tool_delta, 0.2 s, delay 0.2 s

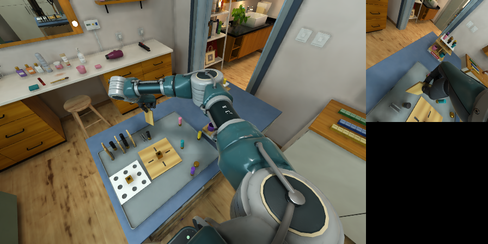R -175 506 517, -2 100 1, 67 0 75, 0, tips 14 38 124, 17 52 126, 6 44 67, -10 41 59, -21 40 53. Base. Head -39 48. Camera 714, 1 76 65, 100 -2 0

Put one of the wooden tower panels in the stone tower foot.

R480595473501503470501t503520492i503478490m500500497r500501498l500501498 B500500500
